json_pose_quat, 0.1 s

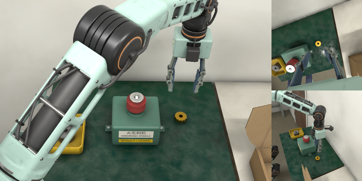R 554 -351 157, 0 1 -100, 5 -100 -1, 61. Camera -219 -247 879, 71 3 -70, 8 -100 4
{"arm": {"position": [0.554, -0.351, 0.157], "rotation": [0.003, -1.000, -0.027, 0.001], "gripper": 0.061}}

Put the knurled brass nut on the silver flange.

{"arm": {"position": [0.557, -0.360, 0.106], "rotation": [-0.001, -1.000, -0.026, -0.003]}}
